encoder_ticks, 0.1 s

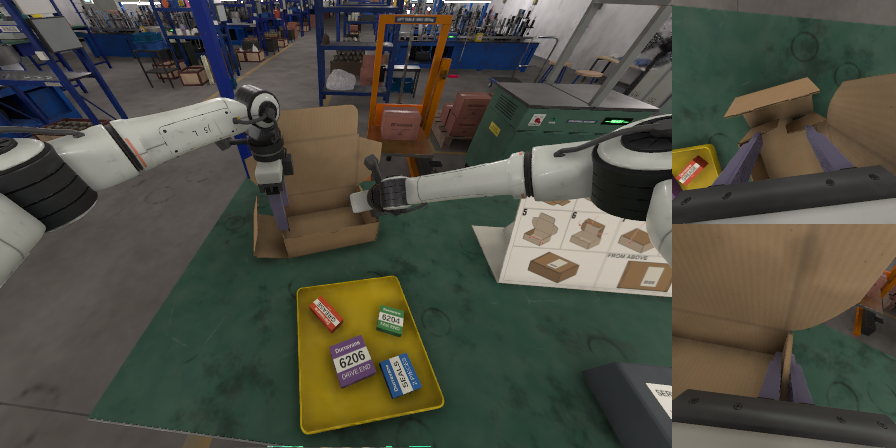R joints 97 18 -126 81 -135 35 82, 689 -75 31, 71 17 -69, 28 -96 4, 10. L joints 90 21 -89 65 -90 90 141, 578 137 88, 1 -1 -100, 99 13 1, 80. Torso joints 336. Base. Head 0 46. Camera 150 0 487, 70 0 -72, 0 -100 0
3147,2255,614,2964,511,2447,2983,10,3074,2288,1033,2787,1022,3072,3655,80,336,0,0,2048,2049,2569

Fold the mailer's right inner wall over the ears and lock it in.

3089,2272,656,2981,353,2505,3102,10,3070,2286,1031,2782,1021,3070,3650,80,336,0,0,2048,2048,2568
